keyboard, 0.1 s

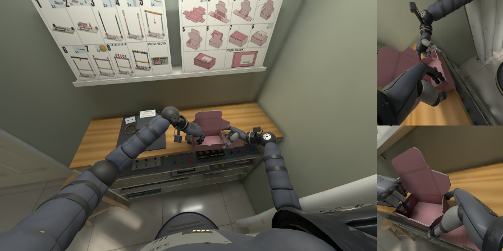R 175 572 404, -84 52 -16, -20 -1 98, 91, tips 16 -9 124, 24 97 126, 6 95 125, -10 40 58, -21 40 53. L 29 554 367, -2 100 0, -99 -2 -15, 28, tips 16 -27 124, 24 -70 125, 6 -69 125, -10 -42 58, -22 -41 52. Base. Head -9 49. Camera 1421, 0 75 66, 100 0 0

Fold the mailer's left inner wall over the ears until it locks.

R> f2 x15 L> a4 r12 s2 q3 l2 z15 thumb -2 -3 0 ring 0 0 -1
